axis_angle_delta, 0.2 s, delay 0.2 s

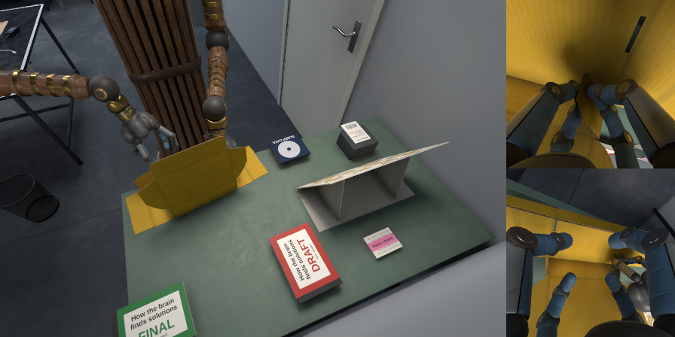R 478 -121 137, 30 28 -91, 26 89 36, 77, tips 0 -48 179, 48 0 179, 0 48 179, -47 0 179. L 599 68 29, 42 -13 -90, -77 46 -43, 0, tips 0 7 175, 11 -6 177, -2 -11 178, -12 6 178. Base. Camera 1152 -17 849, -55 21 -81, 38 92 -2

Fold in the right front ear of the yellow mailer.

right position: -2.0 -2.9 -1.6; rotation: -0.60 0.26 0.75 21.9; gripper: 7.6; thumb: 0.0 0.0 0.0; index: 0.0 0.0 0.0; middle: 0.0 0.0 0.0; ring: 0.0 0.0 0.0
left position: -0.1 -0.1 -1.4; rotation: -0.61 0.57 -0.55 1.3; thumb: 0.0 -2.2 -1.6; index: -3.9 0.6 -3.3; middle: 0.1 4.1 -3.4; ring: 4.0 -0.6 -3.2
base: 0.0 0.0 0.0
